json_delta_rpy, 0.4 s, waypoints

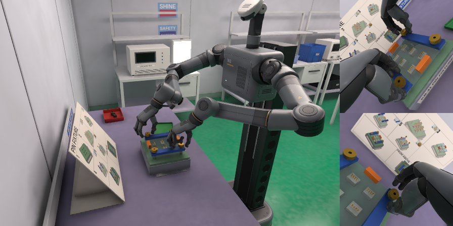R 621 18 961, 0 -1 -100, 99 11 0, 40, tips 17 19 123, 26 75 125, 6 76 124, -13 40 67. L 509 167 961, 0 0 -100, -92 40 0, 40, tips 17 -18 124, 26 -75 125, 6 -75 125, -13 -40 66. Camera 862 953 1521, -32 -84 -43, -93 36 0

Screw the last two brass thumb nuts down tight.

{"right": {"position": {"x": 16.1, "y": 11.8, "z": 0.7}, "grip": 0.33, "thumb": {"thumb_x": 0.1, "thumb_y": -0.3, "thumb_z": 0.0}, "index": {"index_x": 0.3, "index_y": 0.0, "index_z": 0.0}, "middle": {"middle_x": 0.0, "middle_y": 0.2, "middle_z": 0.5}, "ring": {"ring_x": 0.0, "ring_y": 0.0, "ring_z": 0.1}}, "left": {"position": {"x": 15.3, "y": -2.9, "z": 0.3}, "rotation": {"roll": 0.1, "pitch": 0.0, "yaw": -0.1}, "grip": 0.33, "thumb": {"thumb_x": -0.1, "thumb_y": 0.3, "thumb_z": 0.0}, "index": {"index_x": 0.4, "index_y": -0.7, "index_z": 0.0}, "middle": {"middle_x": 0.0, "middle_y": -0.5, "middle_z": 0.0}, "ring": {"ring_x": -0.1, "ring_y": 0.4, "ring_z": -0.1}}}
